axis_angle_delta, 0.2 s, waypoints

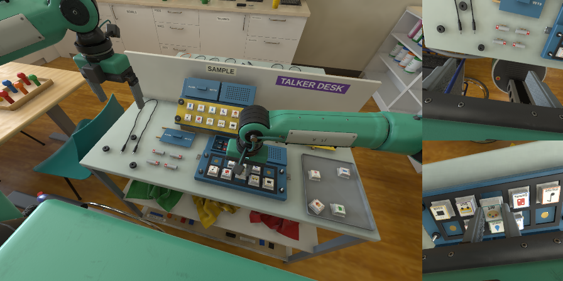R 436 -1 74, -1 -1 -100, -1 100 -1, 27. L 445 364 278, 0 0 -100, 0 -100 0, 110. Base. Camera 130 22 566, 63 17 -76, 26 -97 0

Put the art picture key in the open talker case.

right position: -0.2 -0.1 -2.4; rotation: -0.04 -0.25 -0.97 0.9; gripper: 2.0
left position: 0.0 0.0 0.0; rotation: 0.66 -0.75 -0.02 0.1
base: 0.0 0.0 0.0
